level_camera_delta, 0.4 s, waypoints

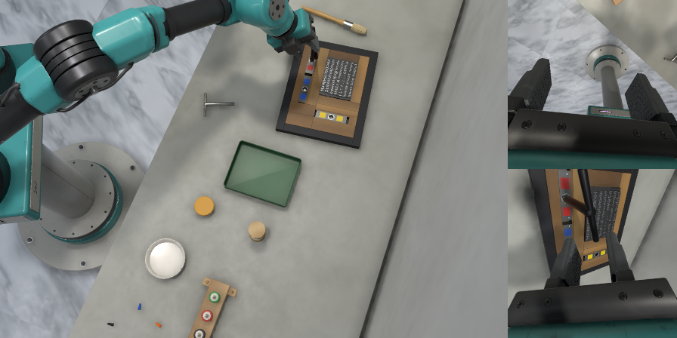R 90 999 628, 53 85 2, 85 -53 5, 34. L -111 859 865, 0 100 0, 11 0 -99, 94. Camera 1952, -3 95 31, 100 3 0

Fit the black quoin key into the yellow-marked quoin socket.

R526537501501500499496
